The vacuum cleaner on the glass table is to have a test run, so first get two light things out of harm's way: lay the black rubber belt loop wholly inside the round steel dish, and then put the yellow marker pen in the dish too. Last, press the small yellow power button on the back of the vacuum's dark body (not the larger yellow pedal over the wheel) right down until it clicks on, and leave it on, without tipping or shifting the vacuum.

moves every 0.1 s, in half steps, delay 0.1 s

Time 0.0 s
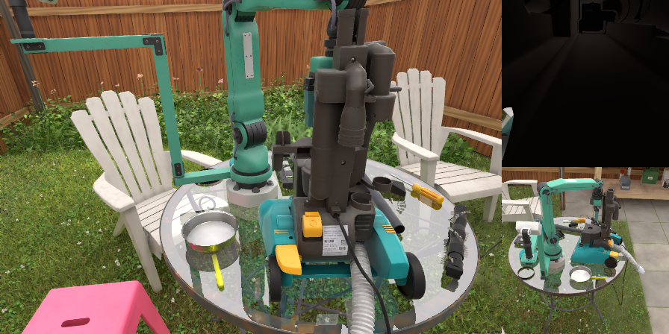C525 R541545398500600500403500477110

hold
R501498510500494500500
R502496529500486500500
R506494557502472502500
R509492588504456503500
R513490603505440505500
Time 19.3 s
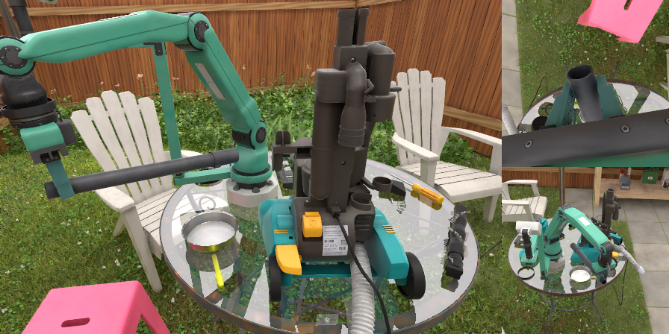C525 R412563362503600504436499577030

R484566486503482496500
R482578485503480494500
R482586485503478494500
R482592485505478495500
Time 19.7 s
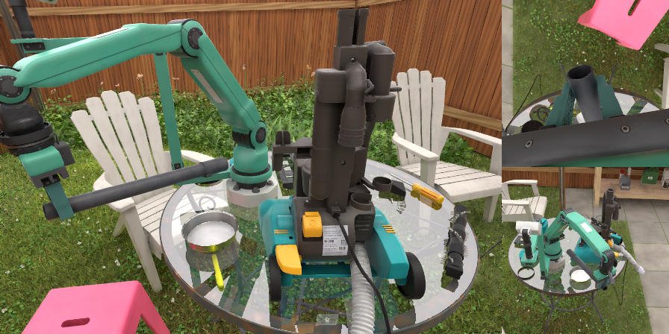C525 R410573360504600505429499570030

R484594484503478494500
R486594486503480494500
R488594486503480494500
R490592488503482494500
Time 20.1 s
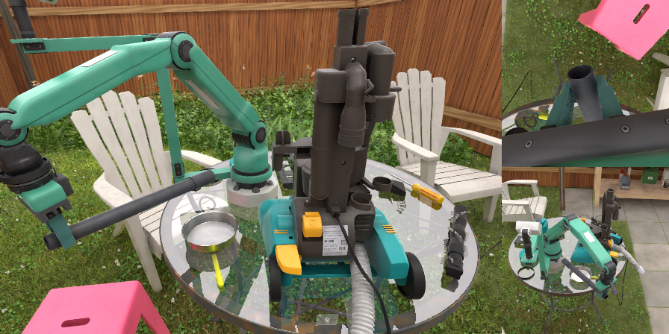C525 R407587357506600507421500561030

R491590491503482494500
R493582493503486494500
R495572495503488494500
R497558495503490496500
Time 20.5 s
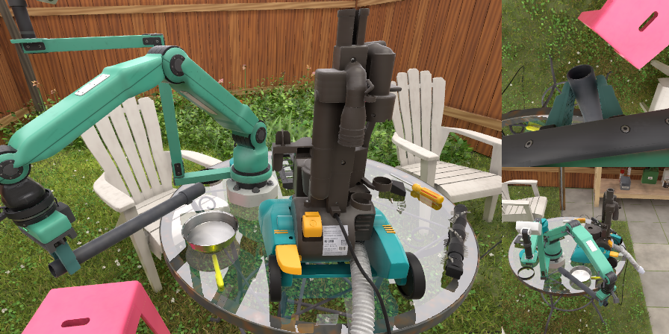C525 R406601356508599509416502554030

R499544496
R500528498
hold
R502504500502498498500
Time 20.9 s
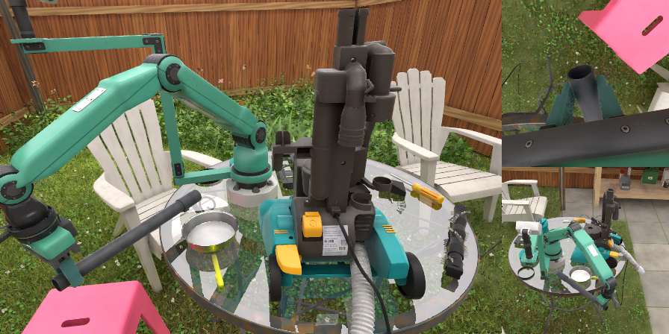C525 R405608355508599510414502551030

hold
R500500500
hold
hold
R505504505500498500500
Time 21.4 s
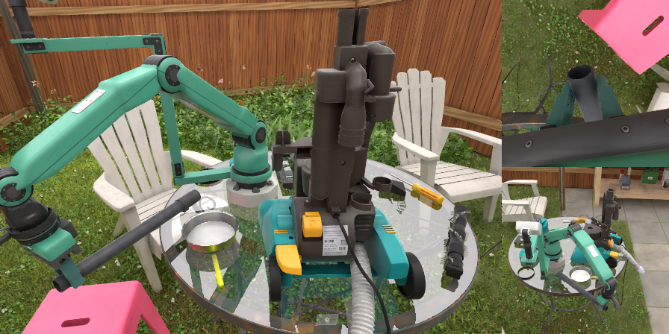C525 R405608355509599510413502550030

R511510508500496498500
R520518515502492498500
R528524518503490496500
R535530525503488496500
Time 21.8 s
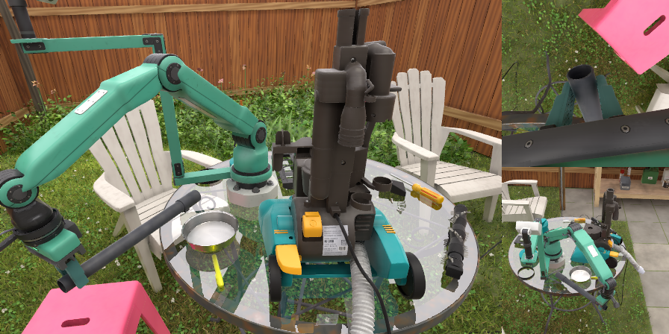C525 R407610357509599511412503548030

R539530534503486496500
R542524545503484494500
R540516556503484494500
R539506562501484496500
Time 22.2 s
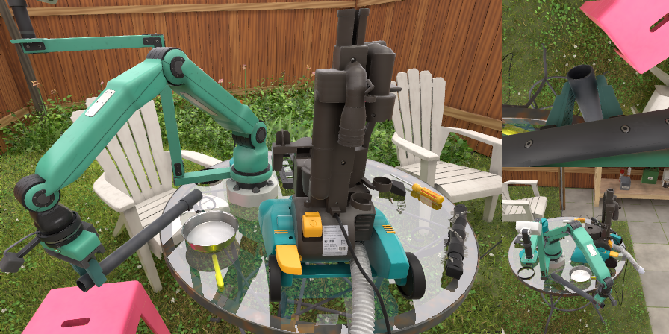C525 R413614362510599512409504541030

R539502568501484496500
R537500568501484496500
R537500568501486496500
R535500562501488496500
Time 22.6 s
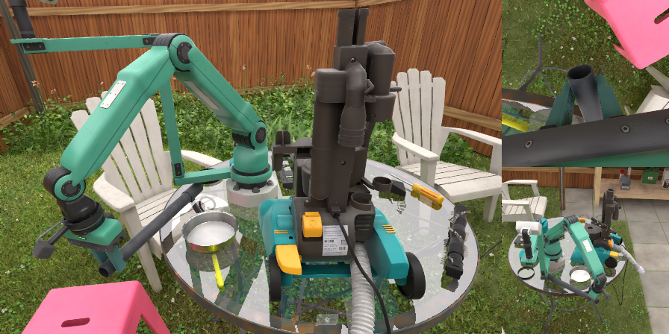C525 R418615372510599512406506533030

R532500557503488496500
R528500546503490496500
R521500535503492496500
R515500522
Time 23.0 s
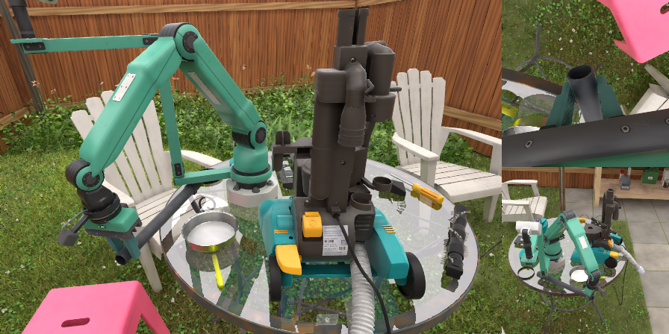C525 R423615381511599513404507527030

hold
hold
hold
hold
R505500507
